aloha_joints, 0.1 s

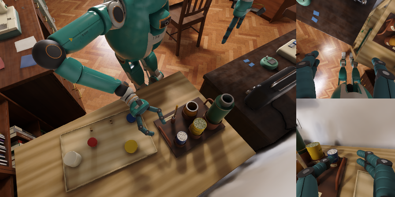R joints 37 101 -75 128 -42 -62 -132, 454 -458 131, 96 -15 -22, -16 -99 -1, 55, tips 0 -36 145, 12 35 147, -12 35 146. L joints 110 48 -68 89 -78 100 -23, 490 81 292, 0 -1 -100, 0 -100 1, 126, tips 0 75 145, 12 -74 147, -12 -74 147. Torso joints 458. Base. Camera 588 -661 742, -35 41 -84, 79 61 -3
[1.913, 0.840, -1.181, 1.554, -1.353, 1.743, -0.405, 1.00, 0.000, 0.075, 0.145, 0.012, -0.074, 0.147, -0.012, -0.074, 0.147, 0.649, 1.764, -1.310, 2.237, -0.739, -1.077, -2.307, 0.43, 0.000, -0.036, 0.145, 0.012, 0.035, 0.147, -0.012, 0.035, 0.146, 0.458, 0.000, 0.000, 0.000]

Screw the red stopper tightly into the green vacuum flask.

[1.913, 0.840, -1.181, 1.554, -1.353, 1.742, -0.404, 1.00, 0.000, 0.075, 0.145, 0.012, -0.074, 0.147, -0.012, -0.074, 0.147, 0.702, 1.828, -1.277, 2.277, -0.368, -1.113, -2.405, 0.44, 0.000, -0.036, 0.145, 0.012, 0.036, 0.147, -0.012, 0.036, 0.146, 0.458, 0.000, 0.000, 0.000]
